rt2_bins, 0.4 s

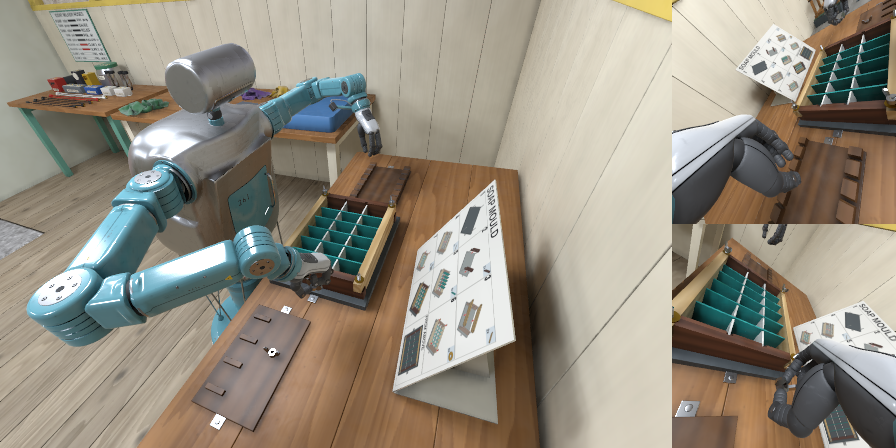R 481 -246 111, -1 -1 -100, 52 85 -1, 3, tips 18 33 106, 18 59 108, 6 44 63. L 425 335 170, 0 0 -100, -82 57 0, 18, tips 15 -30 124, 21 -63 126, 4 -63 125. Base. Camera 726 -631 660, -33 71 -63, 93 37 -7

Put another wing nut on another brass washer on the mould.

0 175 182 127 129 128 133 255 128 128 128 128 128 128 128 128 128 128 128 128 128 128 128 206 128 128 128 128 128 128 128 128 128 128 128 128
